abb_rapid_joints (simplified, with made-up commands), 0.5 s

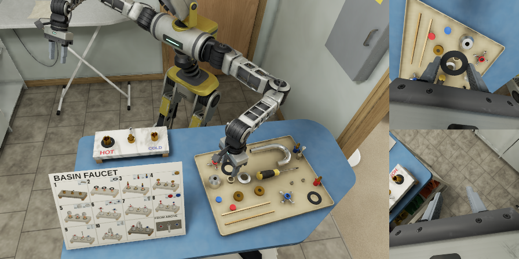R joints 139 65 -124 103 -79 70 21, 498 -318 297, 46 12 -88, 24 -97 0, 52. L joints 96 84 -89 86 -90 97 -21, 386 528 173, 0 1 -100, -39 -92 -1, 57. Torso joints 435. Base. Camera 922 748 1040, -52 -38 -76, -63 77 5
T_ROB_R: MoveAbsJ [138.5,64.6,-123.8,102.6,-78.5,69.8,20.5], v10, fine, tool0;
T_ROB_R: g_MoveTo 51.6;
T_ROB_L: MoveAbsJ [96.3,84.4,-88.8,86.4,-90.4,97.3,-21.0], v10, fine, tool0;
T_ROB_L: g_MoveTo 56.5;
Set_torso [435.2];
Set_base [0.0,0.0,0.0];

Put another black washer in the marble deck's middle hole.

T_ROB_R: MoveAbsJ [138.4,64.6,-123.6,102.6,-78.5,69.9,20.5], v10, fine, tool0;
T_ROB_L: MoveAbsJ [102.6,75.2,-94.4,99.3,-85.7,97.4,7.3], v300, fine, tool0;
T_ROB_L: g_MoveTo 47.7;
